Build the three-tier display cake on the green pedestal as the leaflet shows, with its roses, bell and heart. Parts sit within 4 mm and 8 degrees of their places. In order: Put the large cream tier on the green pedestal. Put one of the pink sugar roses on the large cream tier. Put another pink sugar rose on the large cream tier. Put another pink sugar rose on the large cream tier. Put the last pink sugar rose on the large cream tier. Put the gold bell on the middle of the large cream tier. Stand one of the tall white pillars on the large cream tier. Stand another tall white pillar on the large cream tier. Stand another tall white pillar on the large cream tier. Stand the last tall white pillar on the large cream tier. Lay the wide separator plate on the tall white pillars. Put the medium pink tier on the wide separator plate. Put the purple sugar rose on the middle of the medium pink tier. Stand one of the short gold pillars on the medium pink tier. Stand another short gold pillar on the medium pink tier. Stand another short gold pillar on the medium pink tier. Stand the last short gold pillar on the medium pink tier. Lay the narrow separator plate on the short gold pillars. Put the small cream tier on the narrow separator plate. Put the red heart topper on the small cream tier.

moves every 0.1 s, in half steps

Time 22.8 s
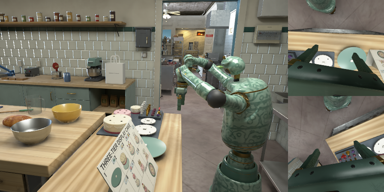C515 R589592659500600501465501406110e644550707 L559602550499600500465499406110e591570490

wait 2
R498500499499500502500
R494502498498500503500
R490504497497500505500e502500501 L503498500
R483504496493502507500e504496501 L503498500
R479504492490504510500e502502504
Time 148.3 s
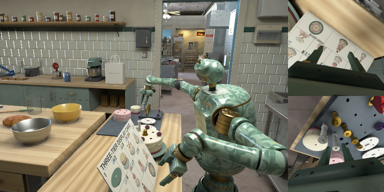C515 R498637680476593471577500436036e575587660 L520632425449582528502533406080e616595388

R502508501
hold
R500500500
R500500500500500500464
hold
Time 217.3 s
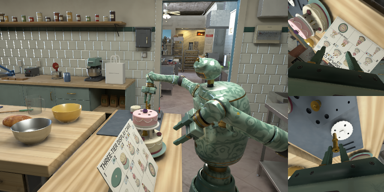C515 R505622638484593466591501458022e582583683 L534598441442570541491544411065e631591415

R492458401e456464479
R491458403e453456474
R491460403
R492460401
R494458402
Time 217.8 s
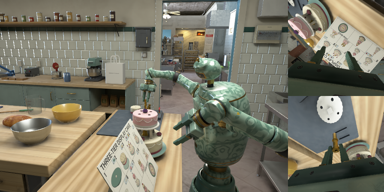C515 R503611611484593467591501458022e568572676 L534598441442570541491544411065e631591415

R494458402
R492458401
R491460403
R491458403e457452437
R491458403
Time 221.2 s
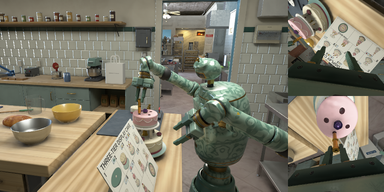C515 R495585515482593467591502458022e536555597 L534598441442570541491545411065e631591415

R502512501
R500510500
R500508500
R502504501
hold
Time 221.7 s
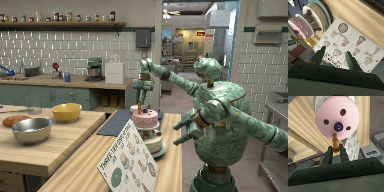C515 R495587515482593466591502458022e535556598 L534598441442570541491545411065e631591415

hold
hold
R502512501
R502524501
R500530500
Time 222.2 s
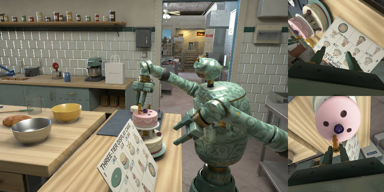C515 R496591515482592466591502458022e534557599 L534598441442570541491545411065e631591415

R500526500
R502520501
R502512501503500500514
hold
R502500501500500500500
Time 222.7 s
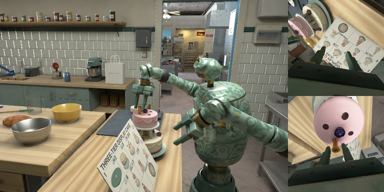C515 R495595515482593467591503458036e533559599 L534598441442570541491545411065e631591415

R502500501
hold
hold
hold
R500490500
R502482501
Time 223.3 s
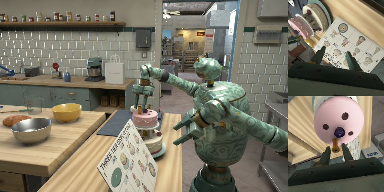C515 R495594515482593467591502458036e533559599 L534598441442570541491545411065e631591415

R503472500
R502470504
R505488528
R505510558500498500500
R507522583500496500500
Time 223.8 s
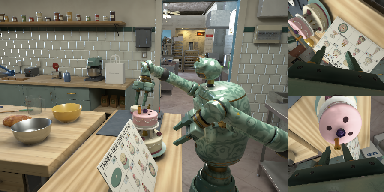C515 R496591521482593467591503459036e533558605 L534598441442570541491545411065e631591415

R510528596500494500500
R511530601501494498500e504518604
R511532601500494497500
R511532601500494497500
R511532601501494498500
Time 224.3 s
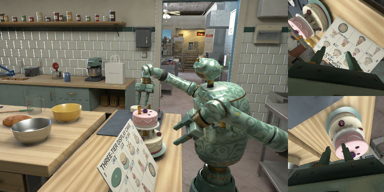C515 R498599548484592465593502464036e535564633 L534598441442570541491545411065e631592415

R511532601
R512532604501496498500
R512532604501494498500
R510532603501494498500
R510532603501494498500
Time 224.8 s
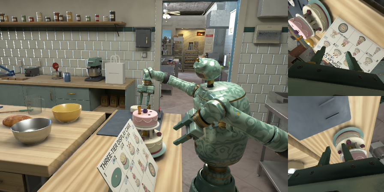C515 R501606573486592464595502468036e545574657 L534598441442570541490545411065e631592415

R511530601501494498500
R511530601501494498500
R511532601501496498500
R511532601501496498500
R510530603501494498500
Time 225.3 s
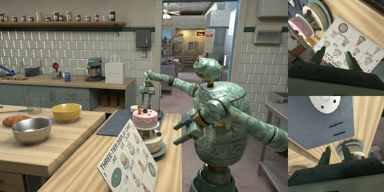C515 R503615603489592464596501473036e560583673 L534598441442570541490545411065e631592415

R510530600501494498500
R510530600501494498500
R510530600
R510530600500496500503
R511530599500494500500
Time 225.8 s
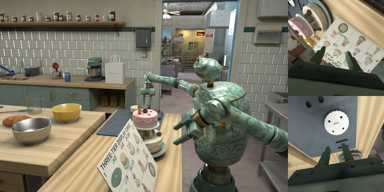C515 R506624630491592463597500478039e575589682 L534598441442570541491545411065e631592415

R511530601503494500500
R510530600503496500500
R509528597500496500500
R509526587500496500500
R508522572
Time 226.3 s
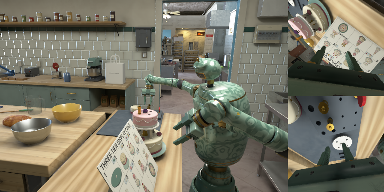C515 R508632657493592462598500483039e584591684 L534598441442570541491545411065e631592415

R506514551503498500500
R503510534
R502506521e502494501
R501502513
R501500506
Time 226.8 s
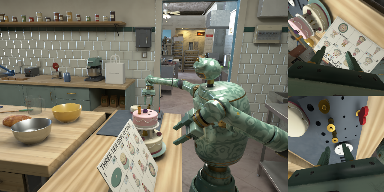C515 R509634666494593463599500484039e585591685 L534598441442570541491544411065e631591415

hold
hold
hold
hold
R500506500
R500514500
